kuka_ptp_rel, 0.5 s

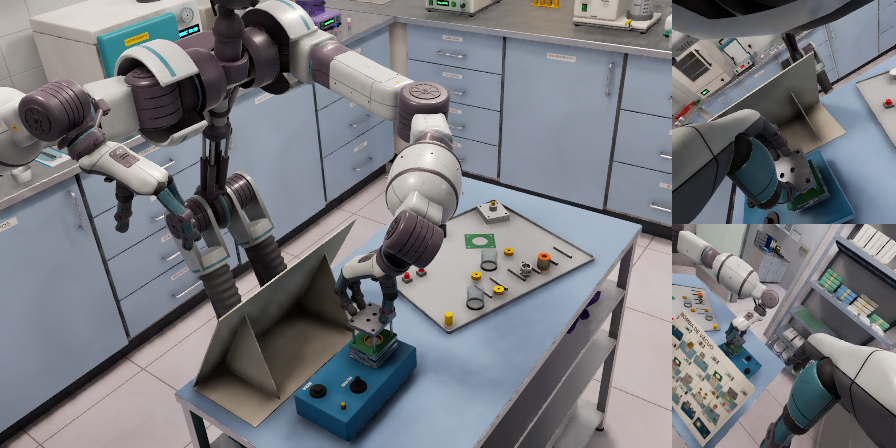R joints 106 106 -65 125 104 -71 1, 448 -499 464, -1 1 -100, 94 35 0, 119, tips 21 -14 152, 30 130 154, 6 130 155. L joints 100 0 -91 60 118 -98 -111, 646 -188 178, -1 0 -100, 99 14 -1, 45, tips 18 -26 153, 34 -89 155, 9 -94 155. Torso joints 510. Base. Camera 1390 -997 1075, -60 60 -53, 74 67 -8

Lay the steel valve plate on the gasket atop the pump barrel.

L: PTP_REL {A1 -0.82, A2 -0.13, A3 -0.12, A4 -0.52, A5 -0.73, A6 0.29, A7 -0.58}
L: GRIP(30.1)
